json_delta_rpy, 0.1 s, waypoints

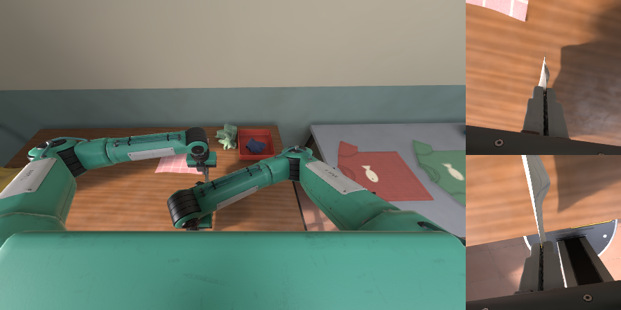R 247 121 935, 0 0 -100, 1 -100 0, 2. L 468 121 933, -1 0 -100, 1 -100 0, 2. Base. Head 0 54. Camera 128 2 1538, 58 0 -81, 0 -100 0

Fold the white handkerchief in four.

{"right": {"position": {"x": -0.1, "y": -6.6, "z": -4.0}, "rotation": {"roll": 0.0, "pitch": 0.2, "yaw": 0.4}}, "left": {"position": {"x": 0.9, "y": -5.9, "z": -3.9}, "rotation": {"roll": -0.1, "pitch": -0.3, "yaw": 0.3}, "grip": 0.00}, "base": {"forward": -0.2, "left": -0.8, "turn_left": 0.0}, "head": {"pan": 0.0, "tilt": 0.3}}
